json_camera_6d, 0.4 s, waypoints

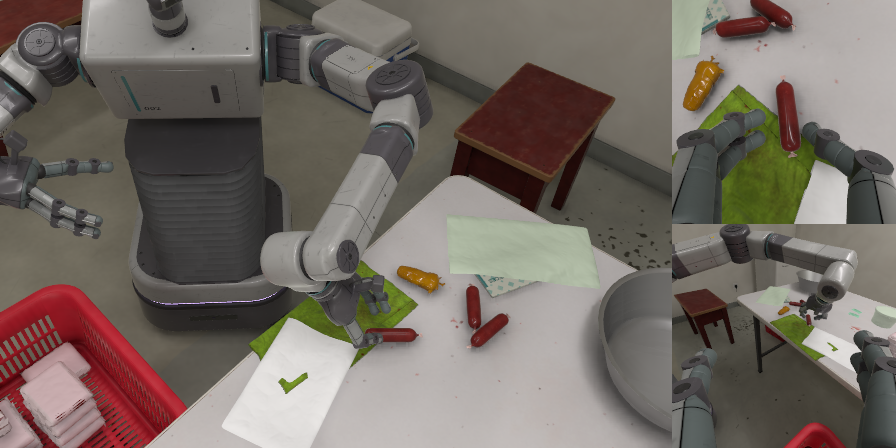R -360 -44 971, 93 17 33, 15 64 -75, 126, tips 0 -75 146, 12 74 147, -12 74 147. L 69 165 1079, 55 49 67, -11 84 -52, 35, tips 0 27 145, 12 -25 147, -12 -26 147. Camera 948, 4 -68 -73
{"right": {"position": [-0.360, -0.044, 0.971], "rotation": [0.339, -0.750, -0.568, 0.147, 0.639, -0.755], "gripper": 0.126, "thumb": [0.000, -0.075, 0.146], "index": [0.012, 0.074, 0.147], "middle": [-0.012, 0.074, 0.147]}, "left": {"position": [0.069, 0.165, 1.079], "rotation": [0.825, -0.214, -0.523, -0.112, 0.845, -0.523], "gripper": 0.035, "thumb": [0.000, 0.027, 0.145], "index": [0.012, -0.025, 0.147], "middle": [-0.012, -0.026, 0.147]}}

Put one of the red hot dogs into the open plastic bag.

{"right": {"position": [-0.360, -0.044, 0.971], "rotation": [0.339, -0.750, -0.568, 0.147, 0.638, -0.756], "gripper": 0.126, "thumb": [0.000, -0.075, 0.146], "index": [0.012, 0.074, 0.147], "middle": [-0.012, 0.074, 0.147]}, "left": {"position": [0.065, 0.183, 1.099], "rotation": [0.826, -0.214, -0.522, -0.113, 0.845, -0.524], "gripper": 0.036, "thumb": [0.000, 0.027, 0.145], "index": [0.012, -0.026, 0.147], "middle": [-0.012, -0.026, 0.147]}}
